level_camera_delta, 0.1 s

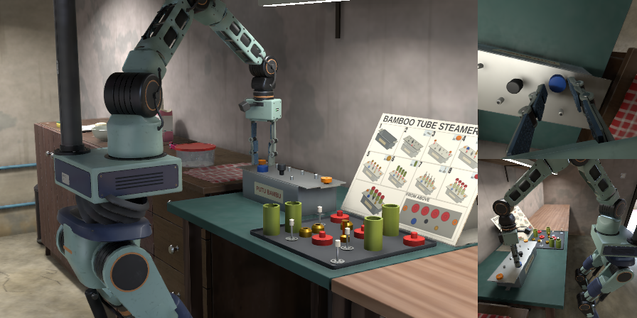R 70 371 2123, -1 100 0, -85 -1 52, 44. Base. Camera 1283, 0 17 98, 100 1 0

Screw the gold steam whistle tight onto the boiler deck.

R507474482499494500500 B500500500
